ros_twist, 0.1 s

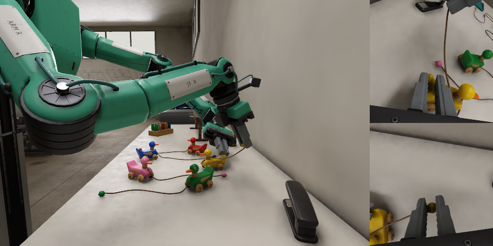R 691 -209 966, 43 9 -90, 24 -97 2, 13. L 667 -82 905, -4 -89 -46, -92 -15 37, 11. Camera 454 -798 1106, 11 98 -14, 99 -11 -1

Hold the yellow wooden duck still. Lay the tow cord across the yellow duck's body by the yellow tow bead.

right_twist: {linear: {x: 0.048, y: -0.111, z: -0.123}, angular: {x: 0.00, y: 0.02, z: -0.14}}
right_gripper: {position: 0.000}
left_twist: {linear: {x: 0.000, y: 0.000, z: 0.000}, angular: {x: 0.00, y: 0.00, z: 0.00}}
left_gripper: {position: 0.000}
